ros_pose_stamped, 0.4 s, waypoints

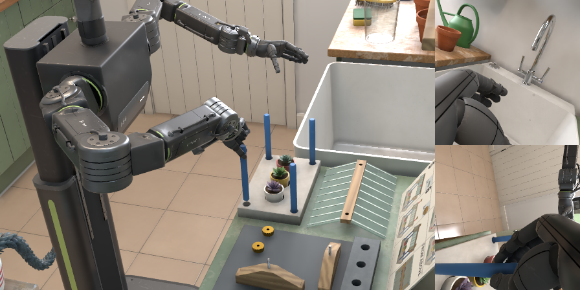R 420 -55 188, 38 22 -90, -47 88 2, 10, tips 13 27 105, 20 49 106, 5 49 106, -9 35 48, -18 34 44. L 447 396 206, 70 -58 -43, -68 -73 -12, 81, tips 13 10 103, 18 -89 104, 3 -90 105, -11 -90 102, -24 -88 86. Base. Camera 820 -1308 1043, -29 79 -53, 95 29 -8
right_pose: {position: {x: 0.4203, y: -0.0553, z: 0.1877}, orientation: {x: -0.235, y: 0.945, z: 0.063, w: 0.217}}
right_gripper: {position: 0.0099}
right_thumb: {thumb_x: 0.0129, thumb_y: 0.0267, thumb_z: 0.1046}
right_index: {index_x: 0.0199, index_y: 0.0493, index_z: 0.1059}
right_middle: {middle_x: 0.0054, middle_y: 0.0491, middle_z: 0.1057}
right_ring: {ring_x: -0.0085, ring_y: 0.0350, ring_z: 0.0482}
right_little: {little_x: -0.0182, little_y: 0.0345, little_z: 0.0438}
left_pose: {position: {x: 0.4472, y: 0.3962, z: 0.2059}, orientation: {x: 0.774, y: -0.339, z: 0.515, w: 0.147}}
left_gripper: {position: 0.0806}
left_thumb: {thumb_x: 0.0126, thumb_y: 0.0103, thumb_z: 0.1033}
left_index: {index_x: 0.0177, index_y: -0.0890, index_z: 0.1043}
left_middle: {middle_x: 0.0033, middle_y: -0.0895, middle_z: 0.1052}
left_ring: {ring_x: -0.0105, ring_y: -0.0901, ring_z: 0.1021}
left_little: {little_x: -0.0236, little_y: -0.0879, little_z: 0.0857}
base: {forward: 0.0000, left: 0.0000, turn_left: 0.000}

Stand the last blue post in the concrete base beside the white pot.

right_pose: {position: {x: 0.4177, y: -0.0534, z: 0.1855}, orientation: {x: -0.237, y: 0.945, z: 0.067, w: 0.216}}
right_gripper: {position: 0.0000}
right_thumb: {thumb_x: 0.0128, thumb_y: 0.0367, thumb_z: 0.1026}
right_index: {index_x: 0.0190, index_y: 0.0448, index_z: 0.1045}
right_middle: {middle_x: 0.0051, middle_y: 0.0437, middle_z: 0.1035}
right_ring: {ring_x: -0.0088, ring_y: 0.0343, ring_z: 0.0487}
right_little: {little_x: -0.0179, little_y: 0.0345, little_z: 0.0437}
left_pose: {position: {x: 0.4470, y: 0.3960, z: 0.2060}, orientation: {x: 0.773, y: -0.339, z: 0.515, w: 0.147}}
base: {forward: 0.0001, left: 0.0000, turn_left: 0.000}
